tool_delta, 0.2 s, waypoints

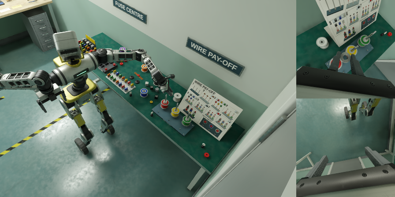R -486 879 674, 0 100 0, 71 0 71, 110. L 222 1083 970, 57 82 -5, -9 0 -100, 29. Base. Camera 1315, 3 77 64, 100 -4 0

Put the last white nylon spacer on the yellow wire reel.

R502499500 L500500499500500500471 B576500499
